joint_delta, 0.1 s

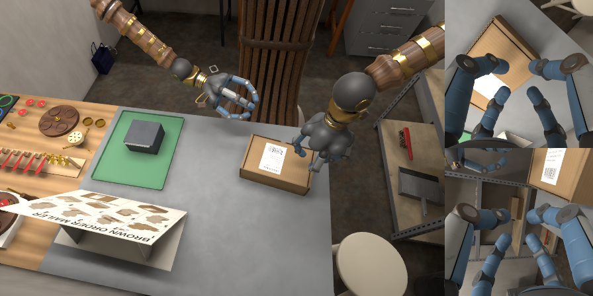R joints 60 88 -145 123 -118 -28 24, 485 -73 176, 27 93 -24, -58 -4 -81, 40, tips 0 -30 179, 29 0 178, 0 30 179, -29 0 179. L joints 32 107 -122 105 99 -55 -34, 657 149 182, 1 0 -100, 15 99 0, 46, tips 0 33 179, 33 0 179, 0 -33 179, -33 0 179. Torso joints 412. Base. Camera 1058 -45 862, -49 -12 -86, -18 98 -4

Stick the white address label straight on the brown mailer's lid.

R500499499499500499500501t500501500i500500500m500500500r500500500 L504502499499505498492500t500500500i500500500m499500501r500500501 B500500500
